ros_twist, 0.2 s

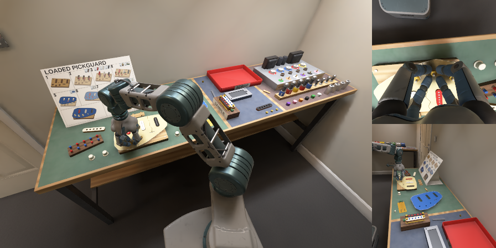R 528 290 46, 0 0 -100, 67 74 0, 21, tips 0 -20 158, 20 0 157, 0 20 157, -19 0 157. Base. Head -13 47. Camera 18 145 647, 67 -16 -73, -23 -97 0

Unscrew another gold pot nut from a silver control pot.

twist: {linear: {x: 0.000, y: 0.000, z: 0.000}, angular: {x: 0.02, y: -0.01, z: -2.22}}
gripper: {position: 0.021}
thumb: {thumb_x: 0.000, thumb_y: 0.000, thumb_z: 0.000}
index: {index_x: 0.000, index_y: 0.000, index_z: 0.000}
middle: {middle_x: 0.000, middle_y: 0.000, middle_z: 0.000}
ring: {ring_x: 0.000, ring_y: 0.000, ring_z: 0.000}
cmd_vel: {linear: {x: 0.000, y: 0.000}, angular: {z: 0.00}}
head: {pan: 0.00, tilt: 0.00}
